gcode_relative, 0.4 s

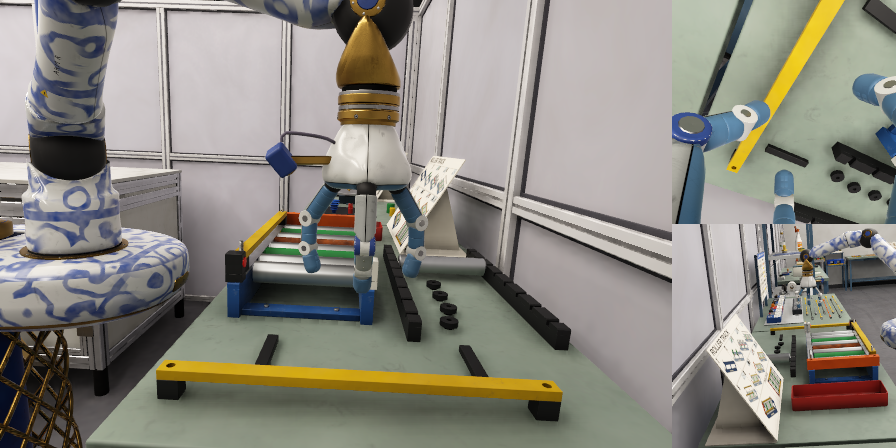R 550 -263 159, 1 0 -100, 1 100 0, 80, tips 0 -21 147, 54 31 146, -53 31 147. Base. Camera 535 -666 286, -3 98 -19, 100 4 4

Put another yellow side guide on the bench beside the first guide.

G91 G1 X-30.1 Y67.5 Z34.7 A0.0 B0.1 C-12.9 S79.9
